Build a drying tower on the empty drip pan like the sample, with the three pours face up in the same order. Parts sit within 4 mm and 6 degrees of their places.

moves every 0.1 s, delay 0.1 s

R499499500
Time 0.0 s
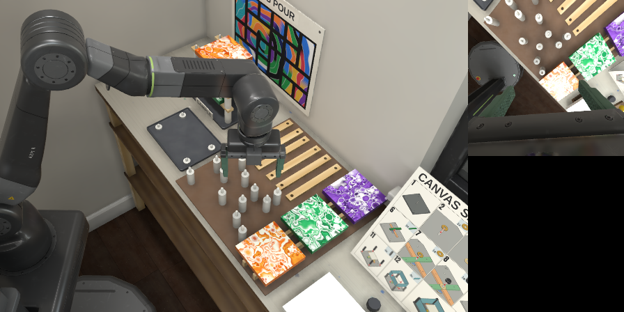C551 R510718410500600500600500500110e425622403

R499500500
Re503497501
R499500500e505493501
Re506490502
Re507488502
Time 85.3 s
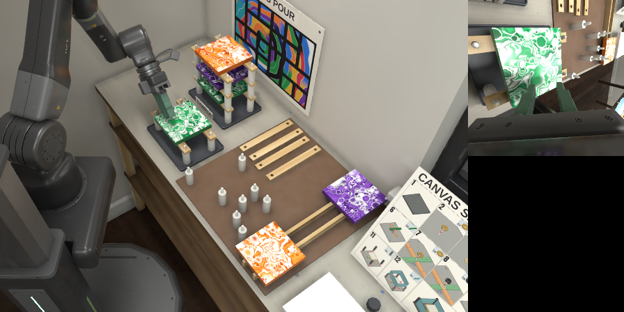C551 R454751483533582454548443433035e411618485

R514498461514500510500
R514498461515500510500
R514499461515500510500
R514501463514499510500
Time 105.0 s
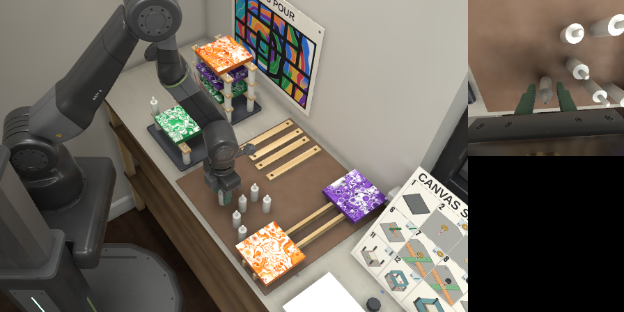C551 R491772430500600500559500419035e461627440

hold
hold
R499500500500500500465
hold
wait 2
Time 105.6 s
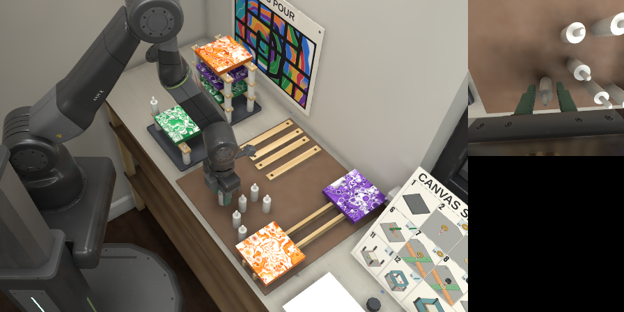C551 R491772430500600500559500419021e461627440

hold
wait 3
R499485501
R498472503
R496467513
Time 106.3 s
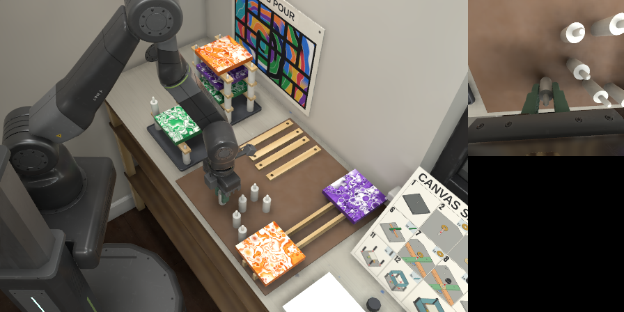C551 R492768431500600500559500419020e456622439

R495469524
R493470534
R492472540
R491476544
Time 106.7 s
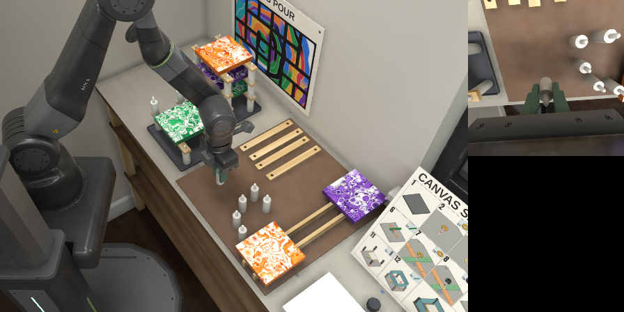C551 R489755442500600500559500419020e444613444

R491479545
R491480546
R490481546
R490484544
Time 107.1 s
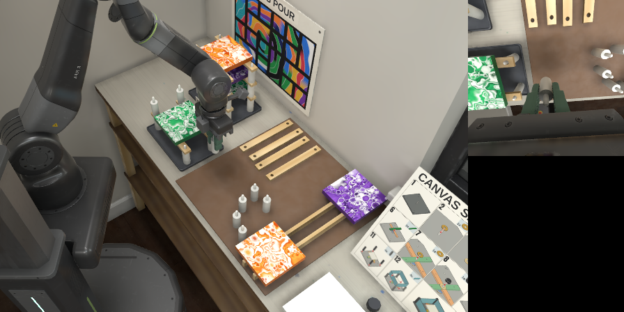C551 R485745463500600500559500419020e434609452

R491488541
R493496531
R495503520
R498504510
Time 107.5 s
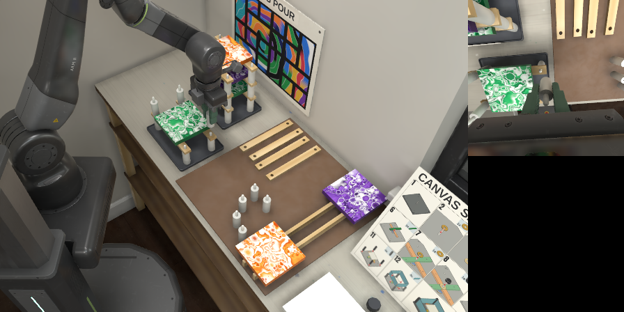C551 R482742478500600500559500419020e430610458

hold
hold
hold
hold
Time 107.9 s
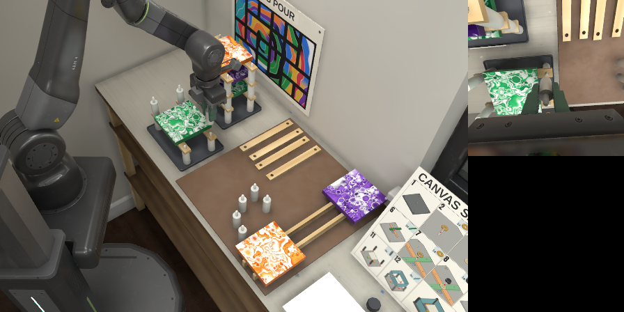C551 R482743480500600500559500419020e430610458

R499512499
R499524499
R499525499
R499520499
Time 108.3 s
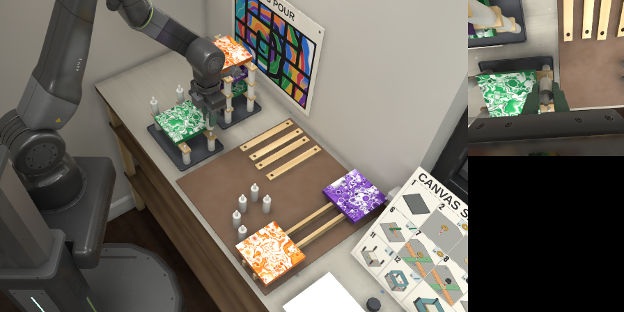C551 R482751480500600500559500419020e435614462

R499515499
R499511499
R499506499
hold
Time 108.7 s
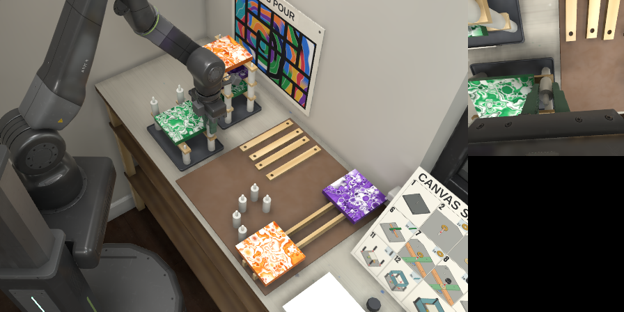C551 R482756480500600500559500419020e438617464

hold
R499500500500500500515
hold
hold
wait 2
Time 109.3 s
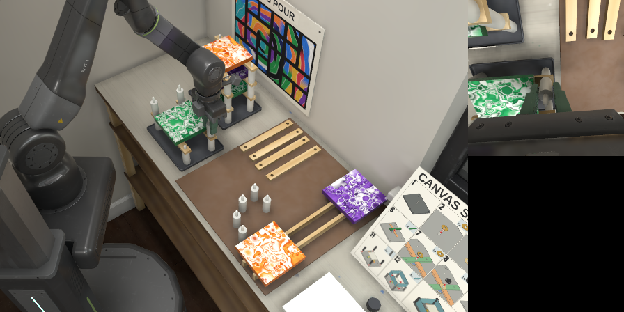C551 R482756480500600500559500419035e438617465

hold
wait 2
R499483499
R499465499500499500500
R500454497500495500500
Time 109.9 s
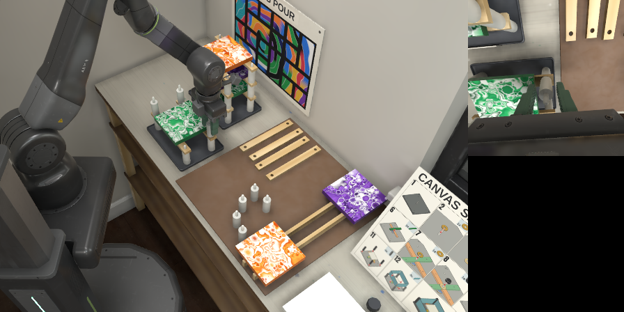C551 R482751480500600500559500419035e433613461

R503453494500490500500
R508466487500488500500
R513484480500487500500
R520503471499487500500
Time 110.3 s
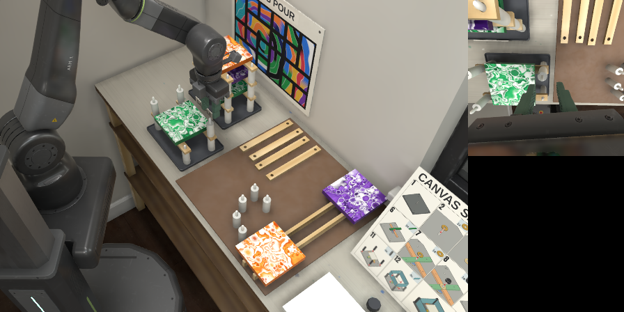C551 R485735476500600500570500429035e428607452

R524516463499486500500
R526522460500486500500
R527522460500486500500
R527522459500485499500
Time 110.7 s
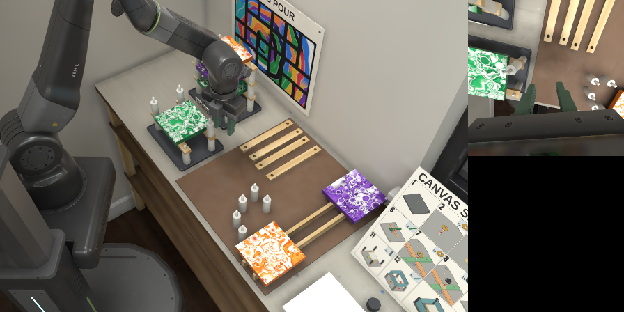C551 R496742460499600500584501445035e440612448

R527522459500485499500
R526522459500486499500
R526523461499486499500
R521524469499488500500
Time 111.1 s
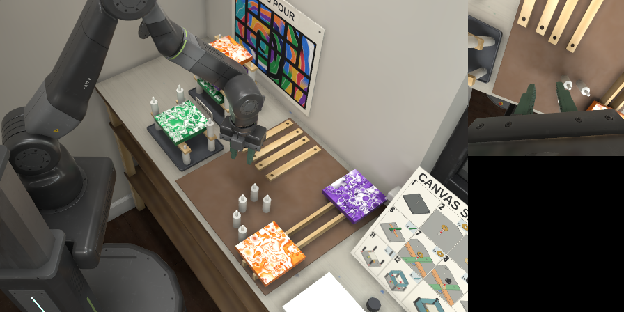C551 R508752442500600501594500465035e454620441

R514524478500492500500
R507523488500496499500
R502520497
R499512501
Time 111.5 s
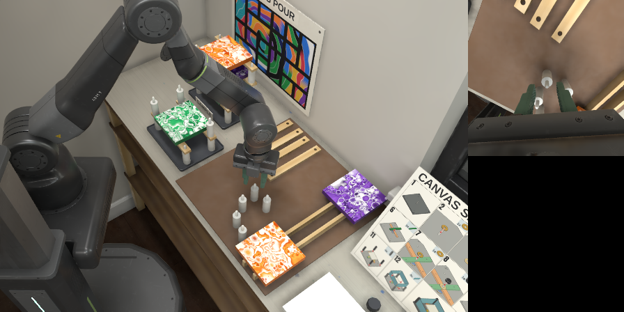C551 R514763434500600500597500476035e462628438

hold
hold
hold
R499510500
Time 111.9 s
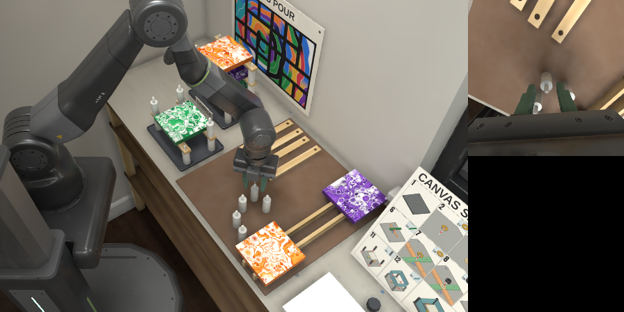C551 R514765434500600500597500476035e463628439

R499519500
R500518500
R499512500
R498506500
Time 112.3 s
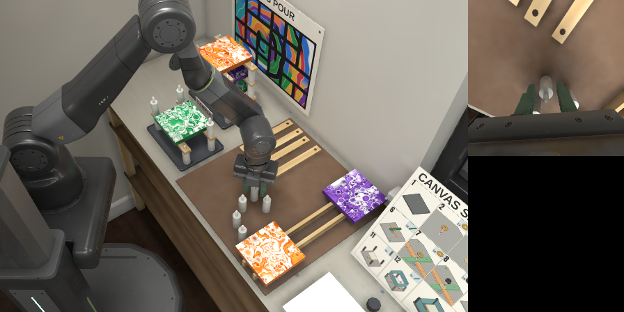C551 R514772434500600500597500476035e467633440

R499501500
hold
hold
R499500500500500500464
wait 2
R499499500
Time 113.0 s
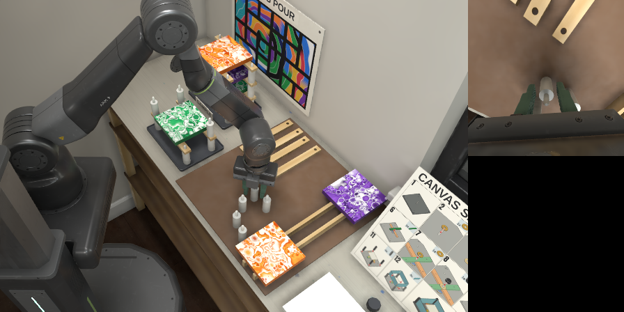C551 R514773434500600500597500476027e467634440

hold
hold
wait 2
R499486500
R497473502
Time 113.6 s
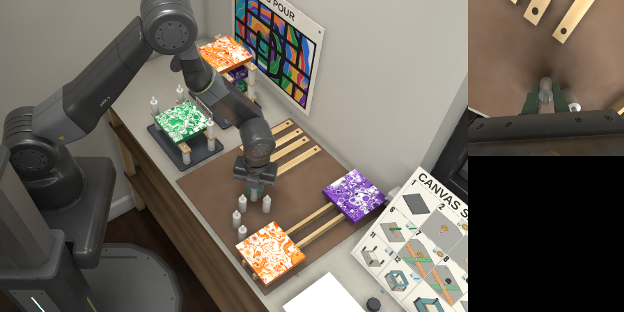C551 R514770434500600500597500476021e466632439

R489469507500502500500
R480472513500504500500
R472474519500506500500
R466474522500507500500
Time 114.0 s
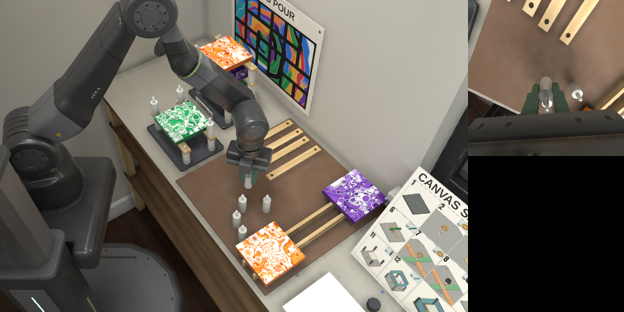C551 R506758439500600500595500470021e455621441

R462477524500508501500
R461481525500508501500
R461483526500507500500
R461483526500507500500
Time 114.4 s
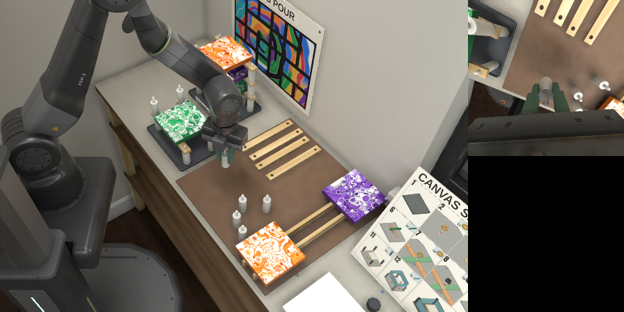C551 R489749450500600500591499459021e440611446

R461483526500507501500
R461484526500507501500
R461488525501507500500
R464492523501507500500
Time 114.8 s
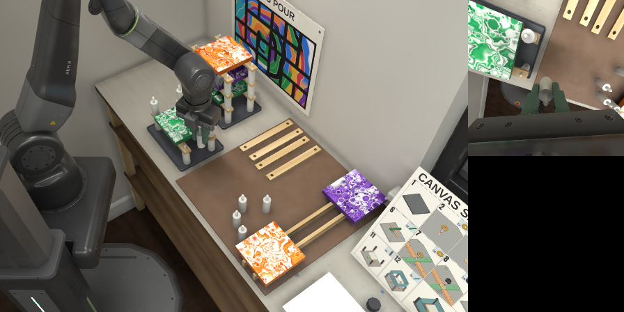C551 R472742461500600500586499449021e425605449

R472498518500506501500
R482504512500504501500
R491504505
hold
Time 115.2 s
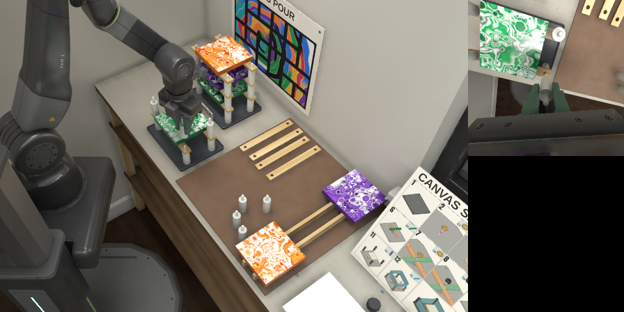C551 R464743467500600500583500444021e421604452

hold
hold
R499512500
R499524499
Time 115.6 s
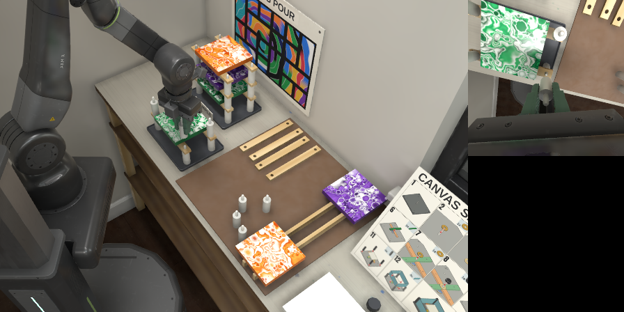C551 R464745467499600500583500444021e422605453

R499525499
R499520499
R498516499
R499512499
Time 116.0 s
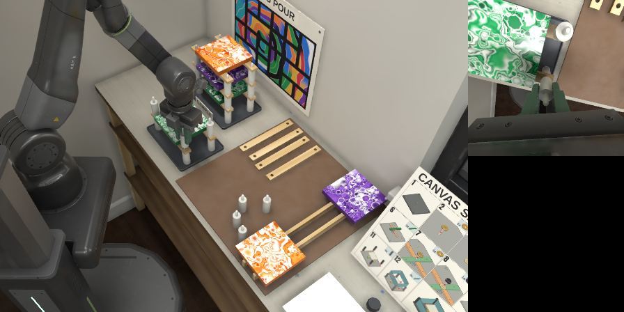C551 R464755467499600500583500444021e430610459

R499506500
hold
hold
R499501500500500500510
hold
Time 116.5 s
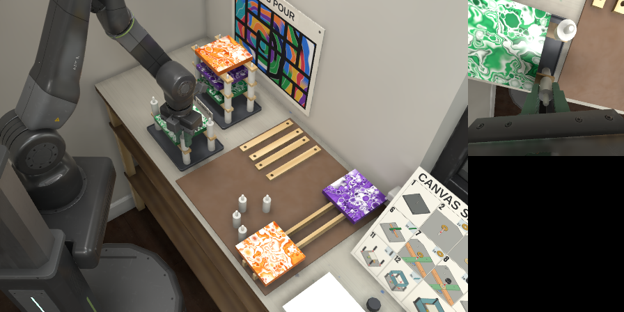C551 R464756467500600500583500444021e431611460

hold
hold
hold
R499499499
hold
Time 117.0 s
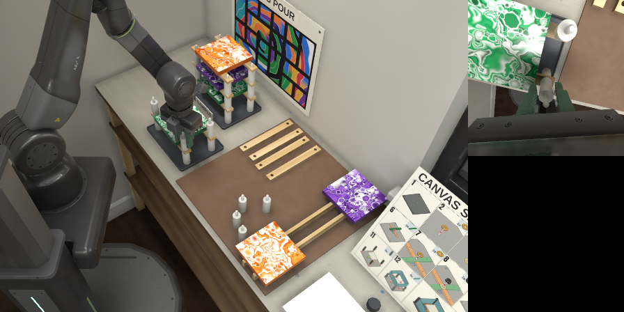C551 R464757467500600500583500444031e431611460

hold
hold
R499484500
R500467500
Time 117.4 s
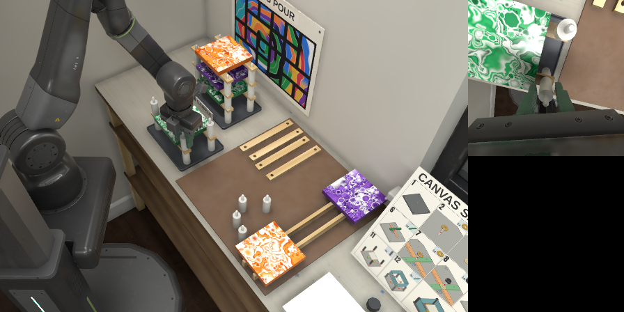C551 R464754467499600500583500444031e429610458

R501455499500502499500
R503451499500504500500
R508455499500504500500
R515465499500505500500
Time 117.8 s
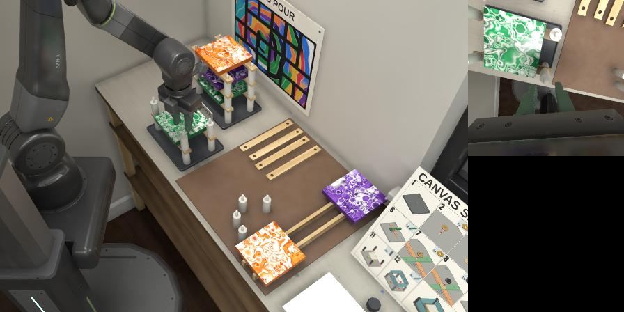C551 R466734466500600500580500440031e415600446

R525484499500505500500
R535503499500505500500
R542516498500505500500
R544522498500505500500
